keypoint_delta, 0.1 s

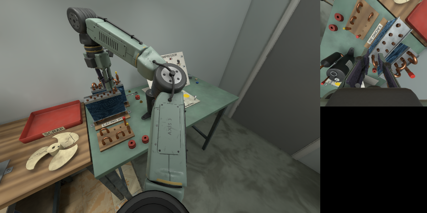R -259 248 471, 0 100 1, -93 0 38, 24. Base. Head -9 39. Camera 483, 0 63 78, 100 0 0

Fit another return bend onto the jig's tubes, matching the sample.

R491507469497500492503500504
